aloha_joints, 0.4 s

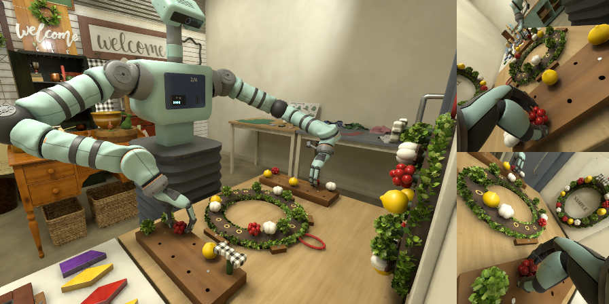R joints 22 70 -50 120 53 -46 38, 377 -241 48, 0 0 -100, 81 58 0, 32, tips 13 16 105, 18 61 106, 3 60 106. L joints 43 55 -50 66 129 -74 -59, 497 307 48, 0 0 -100, -18 98 0, 32, tips 13 -16 105, 18 -61 106, 3 -61 105. Torso joints 329. Base. Camera 824 -509 396, -68 68 -27, 71 71 0
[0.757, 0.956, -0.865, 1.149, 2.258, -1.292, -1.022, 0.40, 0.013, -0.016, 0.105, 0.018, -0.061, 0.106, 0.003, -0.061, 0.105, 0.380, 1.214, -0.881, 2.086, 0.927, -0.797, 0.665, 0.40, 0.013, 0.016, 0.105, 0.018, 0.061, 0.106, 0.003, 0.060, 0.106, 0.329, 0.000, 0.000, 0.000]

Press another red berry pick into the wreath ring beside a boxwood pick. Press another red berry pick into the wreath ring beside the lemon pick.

[0.786, 1.015, -0.860, 1.242, 2.272, -1.315, -0.932, 0.19, 0.014, -0.034, 0.101, 0.017, -0.049, 0.102, 0.004, -0.056, 0.103, 0.421, 1.273, -0.855, 2.174, 0.997, -0.864, 0.722, 0.18, 0.014, 0.038, 0.099, 0.017, 0.048, 0.102, 0.003, 0.053, 0.103, 0.329, 0.000, 0.000, 0.000]
